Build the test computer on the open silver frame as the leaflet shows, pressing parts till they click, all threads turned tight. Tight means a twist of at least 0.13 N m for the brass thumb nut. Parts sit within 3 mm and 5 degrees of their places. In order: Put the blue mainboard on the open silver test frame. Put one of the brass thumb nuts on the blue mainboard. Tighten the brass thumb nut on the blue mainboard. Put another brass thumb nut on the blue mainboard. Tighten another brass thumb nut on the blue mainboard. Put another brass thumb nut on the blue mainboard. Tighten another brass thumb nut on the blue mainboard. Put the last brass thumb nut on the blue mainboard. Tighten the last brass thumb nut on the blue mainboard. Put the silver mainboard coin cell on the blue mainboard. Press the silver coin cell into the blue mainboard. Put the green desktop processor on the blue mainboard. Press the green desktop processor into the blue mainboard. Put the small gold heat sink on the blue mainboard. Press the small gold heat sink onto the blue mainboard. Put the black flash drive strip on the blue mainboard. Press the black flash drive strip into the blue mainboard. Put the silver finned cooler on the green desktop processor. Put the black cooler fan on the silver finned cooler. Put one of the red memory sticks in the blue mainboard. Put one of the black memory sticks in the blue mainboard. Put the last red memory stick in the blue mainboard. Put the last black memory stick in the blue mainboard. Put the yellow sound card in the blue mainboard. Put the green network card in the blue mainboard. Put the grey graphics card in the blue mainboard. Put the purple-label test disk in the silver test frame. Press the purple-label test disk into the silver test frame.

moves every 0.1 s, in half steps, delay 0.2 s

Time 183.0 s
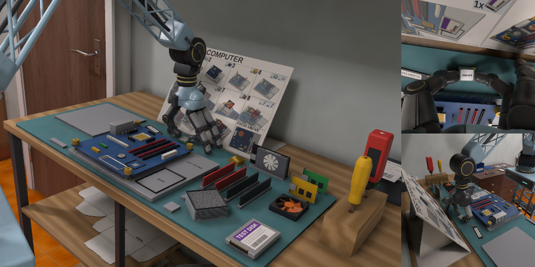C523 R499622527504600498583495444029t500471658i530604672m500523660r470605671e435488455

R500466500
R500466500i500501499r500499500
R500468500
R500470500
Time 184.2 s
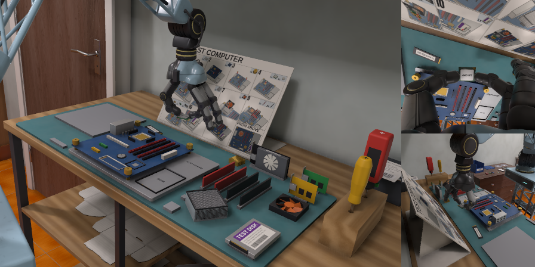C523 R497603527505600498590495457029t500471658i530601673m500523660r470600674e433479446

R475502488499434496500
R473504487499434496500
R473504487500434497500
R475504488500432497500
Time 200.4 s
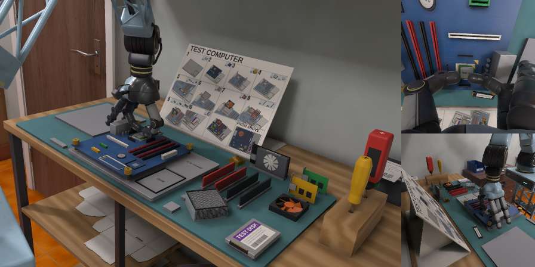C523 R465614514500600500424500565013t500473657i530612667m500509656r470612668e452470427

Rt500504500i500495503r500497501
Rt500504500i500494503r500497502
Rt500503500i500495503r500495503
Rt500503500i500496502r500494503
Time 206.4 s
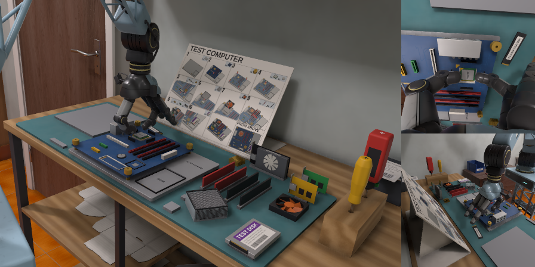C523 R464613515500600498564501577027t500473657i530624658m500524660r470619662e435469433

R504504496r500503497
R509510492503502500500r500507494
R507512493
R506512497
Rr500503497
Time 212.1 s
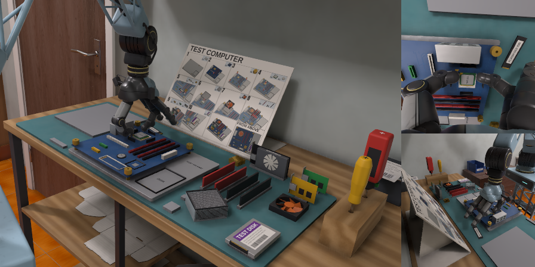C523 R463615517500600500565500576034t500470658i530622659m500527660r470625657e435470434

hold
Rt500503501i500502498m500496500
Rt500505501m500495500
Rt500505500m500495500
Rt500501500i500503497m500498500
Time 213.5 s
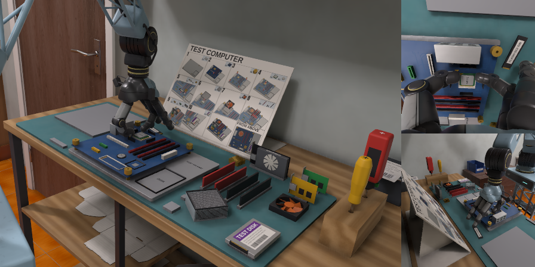C523 R463616517500600499565500576029t500472658i530613666m500524660r470611668e435470435

R502500496i500495503r500499501
R504500496i500494503r500498501
R506500494
R506500494
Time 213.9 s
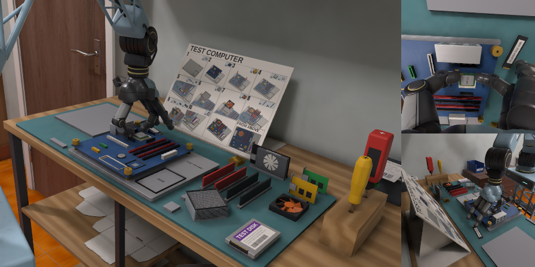C523 R463616516500600499565500576029t500472658i530606671m500524660r470612668e435470434

hold
hold
hold
hold
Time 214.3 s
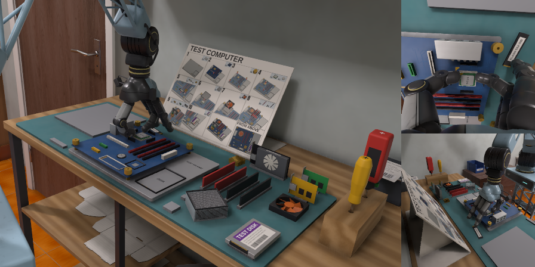C523 R464615516500600499565501576029t500472658i530601673m500524660r470604673e435470434

hold
R500502500
hold
Rt500502499m500496498
Rt500501500m500498500r500502499
Rt500499500m500501500r500501500
hold
Rt500498500m500501500
Rm500502500r500499501
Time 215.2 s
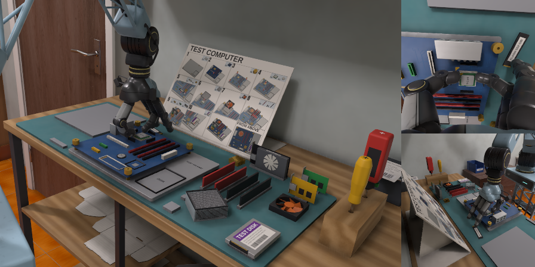C523 R464616516500600499565501576029t500472657i530601673m500525660r470604673e435470434

Rt500496501i500503498m500503500r500501499
R500500500t500496501m500503500r500502499
Rt500495501m500503500
Rm500503500r500501500
Rt500496501r500501500
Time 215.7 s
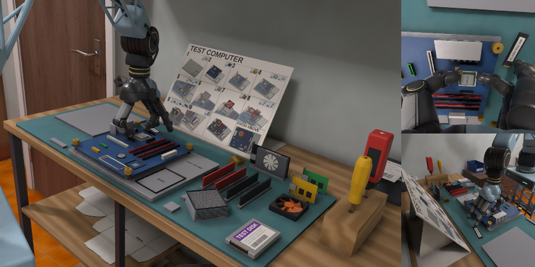C523 R464615516500600499565500576035t500470657i530603672m500528660r470607671e435470434

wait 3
R500488500t500498502
R500476500500498500500
R509468497500494500500t500501500i500506497m500499500r500506496
R523470495500488500500t500500499i500513492m500502500r500508495
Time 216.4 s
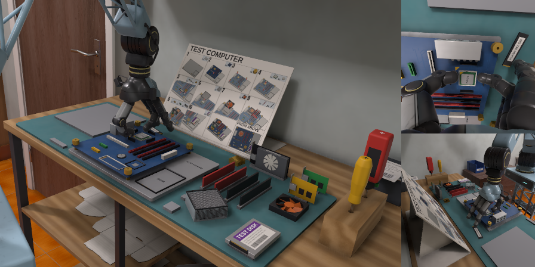C523 R464615516500600499565501576039t500467658i530603671m500529660r470606672e435469433

R550480489501474499500t500499499i500516489m500503500r500514490
R575492481503458500500i500513491r500510492
R600498474503446500500i500509493r500506495
R615498471503438500500i500505496r500505496
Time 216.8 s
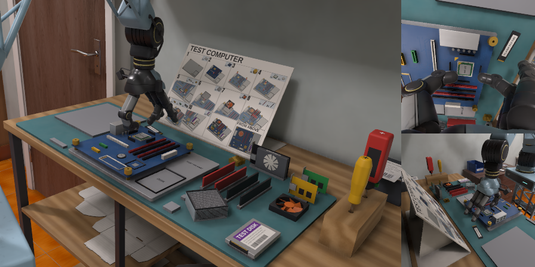C523 R469609514501600500556500583041t500467658i530614665m500531660r470613667e437467430

R618498471504436499500i500502498
R618498471504436499500i500504496
R617498469504436499500r500505495
R617500469503436500500r500504496
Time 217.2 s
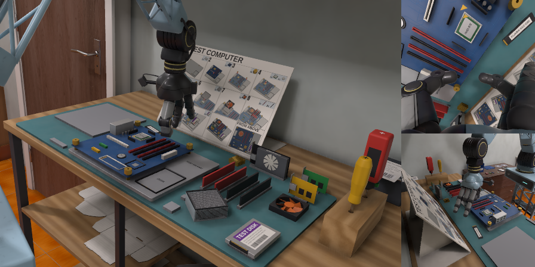C523 R492608509500600502515498599044t500466657i530621660m500532660r470619662e452469424

R617500469503438500500r500504496
R614500472503440500500i500505496
R600506474503446500500
R583516480503454500500i500503497
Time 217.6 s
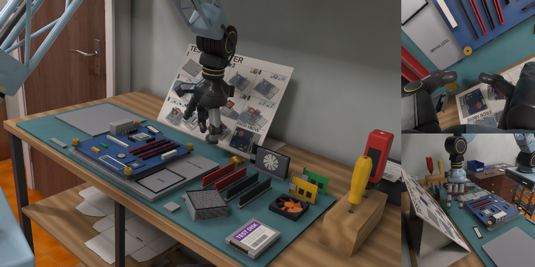C523 R517608502498600504467495594044t500466657i530622660m500532660r470620661e469473418

R556528486503470500500
R533538491501482501500
R514534498500492500500
R506524500
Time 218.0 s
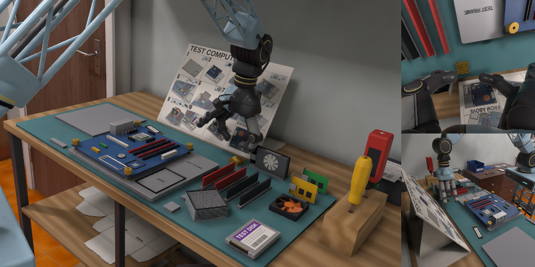C523 R535611497495600505437493578044t500466657i530625656m500532660r470620661e483480413

R500512500
hold
hold
R499498499
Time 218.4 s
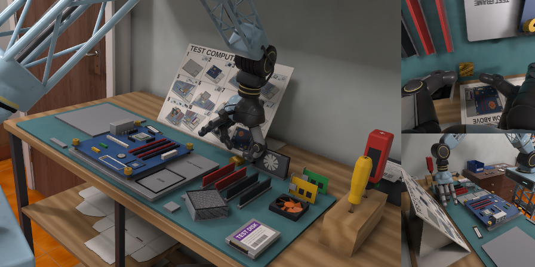C523 R537617497495600505435493575044t500466657i530625656m500532660r470620661e486484414

hold
hold
R500506500
R500514500500504500500
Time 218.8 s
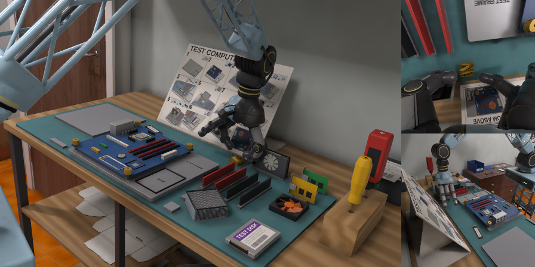C523 R537617497495600505435493575044t500466657i530625656m500532660r470620661e486483414

R500522500
R500526500501504499500
R500522500
R499514499
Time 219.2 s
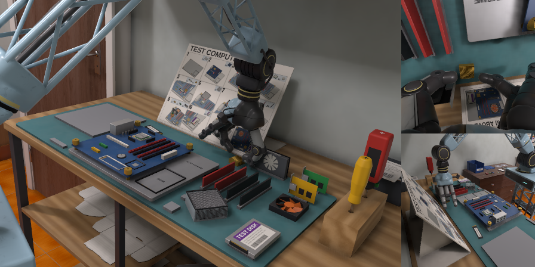C523 R537620497495600505436493577044t500466657i530625656m500532660r470620661e486484415

hold
hold
hold
Rt500505501m500497500
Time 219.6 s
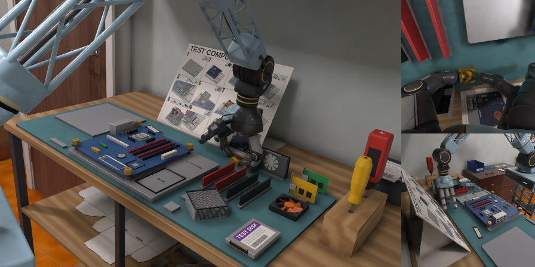C523 R537623497496600506437493577044t500466657i530625656m500532660r470620661e487485416

Rt500506501m500495500
hold
Rt500504500m500495500
Rt500503500m500495500
Rt500503500m500495500
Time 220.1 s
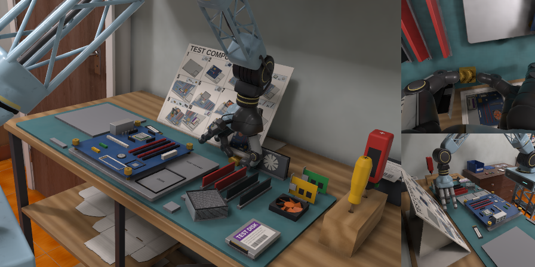C523 R537623497496600506437493577034t500471658i530625656m500528660r470620661e487485416

Rt500499499i500499501m500498499r500504496
Rt500502498i500495504m500494497r500502499
Rt500505496i500493506m500489494r500498502
Rt500507496i500493506m500488494r500494505
Rt500508497i500492506m500487495r500492506
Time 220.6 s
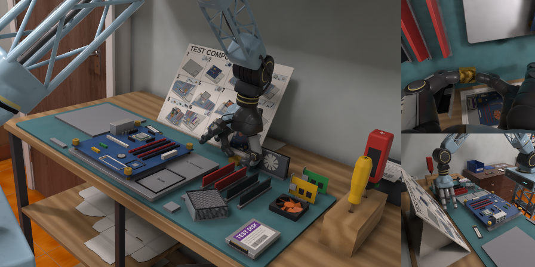C523 R537623497496600506437493577030t500471658i530622659m500525659r470621661e487485416

Ri500492506r500491506
Rt500508497i500492506r500493505
Ri500492505r500492505
Ri500492505r500492505
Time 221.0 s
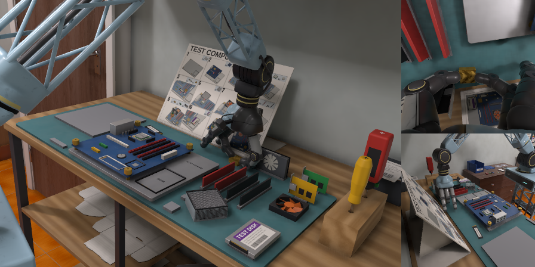C523 R537623497496600506437493577028t500472658i530613666m500523659r470611668e487485416

R500492500i500492505
R500480500i500492505r500495503
R499468499i500492504r500496502
R494460497500504500500
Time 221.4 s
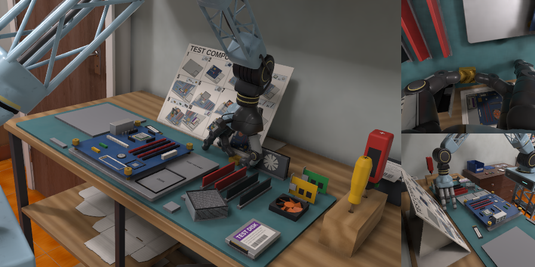C523 R537622497496600506437493577028t500472658i530604672m500523659r470603673e487485416

R480460491501514501500
R458468482503526503500i500497501r500498501
R433478470503540503500
R409486462503554503500
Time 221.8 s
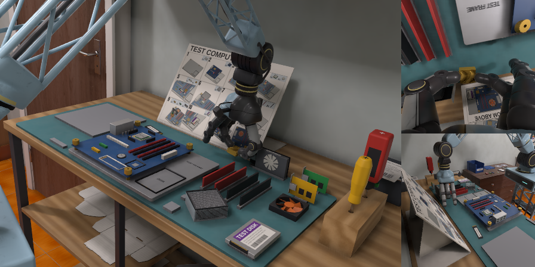C523 R534614496496600507443492582028t500472658i530597675m500523659r470600674e483481413

R396490458506562503500
R394492455506564503500
R392492453506564503500
R391490455507564502500
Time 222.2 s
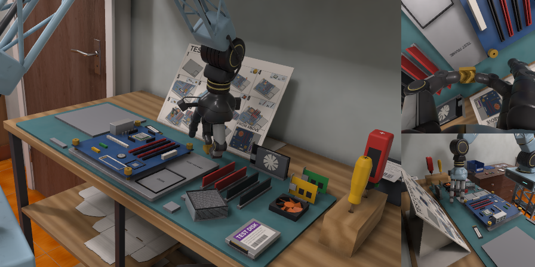C523 R514611488498599512481488597028t500472658i530595676m500523659r470599675e469468408

R396490458506560500500
R408492461504554502500
R417494465503550500500
R426494468503544500500
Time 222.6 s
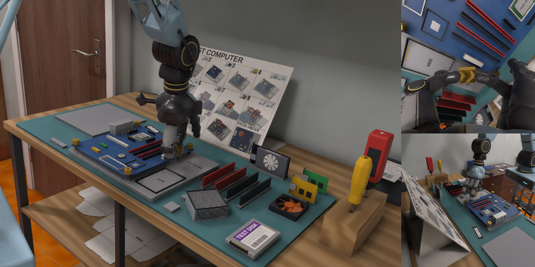C523 R492610478505598517527483595028t500472658i530595676m500523659r470599675e448457402

R430494473504540499500
R440498477501536499500
R448502480501530499500
R462508486500522500500
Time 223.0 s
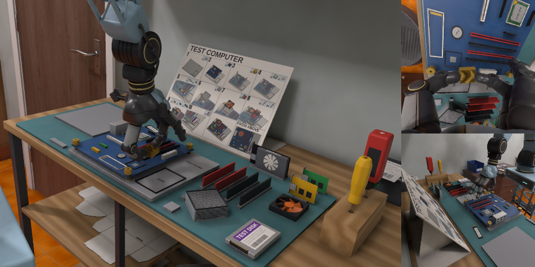C523 R476608472512598517556479580028t500472658i530595676m500523659r470599675e433452397

R480512491500512500500
R494514497
R500508500
hold
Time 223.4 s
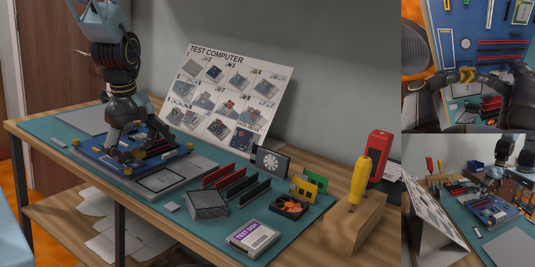C523 R470610469515598516566478572028t500472658i530595676m500523659r470599675e426451396

hold
R497502500500502500500
R497506500500506500500
R496512501500506500500
R496514501500504500500
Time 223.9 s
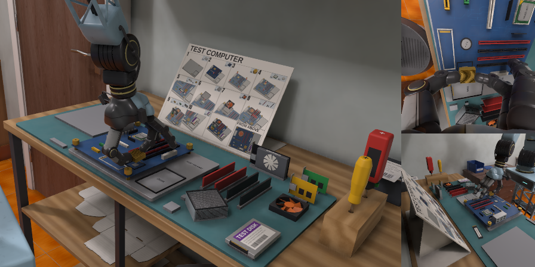C523 R469611469515598516567478571028t500472658i530595676m500523659r470599675e427451397

R497512500
R499508499
hold
hold
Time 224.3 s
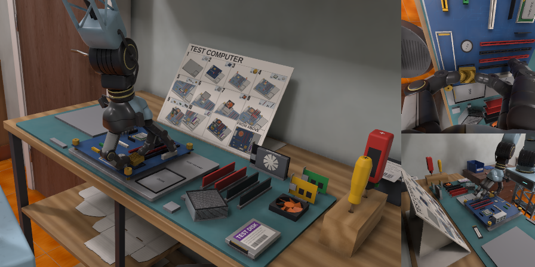C523 R469614469515598515569479569028t500472658i530595676m500523659r470599675e427452400

hold
Rt500504498m500494498r500499500
Rt500501500m500499500r500501500
R500500500500502500500t500499500m500501500r500501500
hold
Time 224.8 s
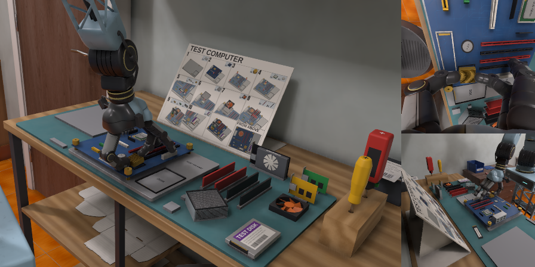C523 R469614469515598515569478569028t500472658i530595676m500523659r470598675e427452400

Rt500498500m500502500r500499500
Rt500497500i500505497m500503500r500504497
Rt500498500i500516491m500503500r500513492
Ri500517491m500503500r500520487
